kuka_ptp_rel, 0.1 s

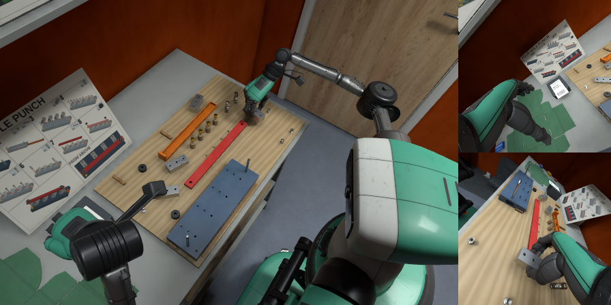R joints 84 70 -71 78 119 -79 -70, 526 -362 912, 0 2 -100, 26 97 2, 25, tips 15 27 124, 23 66 125, 6 66 125, -10 42 57, -22 42 51. L joints 104 60 -41 96 76 -110 26, 491 338 1221, 0 0 -100, -100 0 0, 96, tips 15 12 123, 21 -106 124, 4 -106 125, -13 -107 122, -28 -104 102. Torso joints 205. Base. Camera 228 393 1813, 25 -50 -83, -83 -55 8

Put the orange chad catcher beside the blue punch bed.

R: PTP_REL {A1 -0.71, A2 0.19, A3 -0.13, A4 -0.18, A5 -0.45, A6 1.48, A7 0.72}
R: GRIP(9.9)
L: PTP_REL {A1 -0.04, A2 0.06, A3 0.02, A4 -0.01, A5 0.03, A6 0.04, A7 -0.05}
